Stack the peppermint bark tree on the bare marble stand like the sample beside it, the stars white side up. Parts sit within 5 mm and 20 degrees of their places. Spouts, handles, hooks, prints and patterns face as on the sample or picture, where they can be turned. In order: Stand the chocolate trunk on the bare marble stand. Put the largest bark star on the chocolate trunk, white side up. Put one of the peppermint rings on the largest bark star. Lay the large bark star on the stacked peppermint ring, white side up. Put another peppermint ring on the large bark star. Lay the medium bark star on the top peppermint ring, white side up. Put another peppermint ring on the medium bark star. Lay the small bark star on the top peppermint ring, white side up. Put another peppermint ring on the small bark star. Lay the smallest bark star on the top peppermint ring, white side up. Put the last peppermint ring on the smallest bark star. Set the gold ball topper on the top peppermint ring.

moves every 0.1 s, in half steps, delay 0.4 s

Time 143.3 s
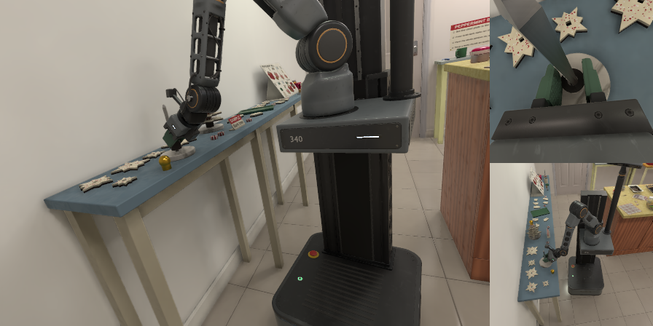C519 R437535434428554545553499585030e507430416

R500500500500500500500
hold
hold
hold
R500500500500500500514
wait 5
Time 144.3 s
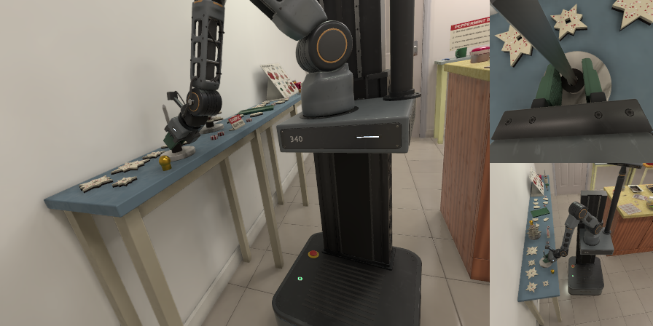C519 R437537434428553545553499585030e505432416

R501498498
R503492497
R510476495
R520448489
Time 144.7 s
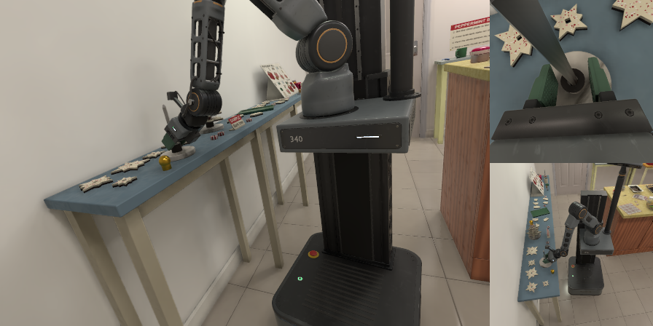C519 R437537434428553545553499585044e505432416

R530424484
R537406482
R541402487
R546400499
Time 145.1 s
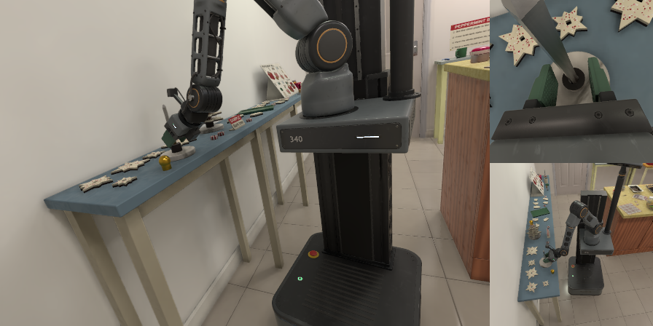C519 R439533434428553545553499585044e507430416

R549400511
R548402513
R548400508
R545402503
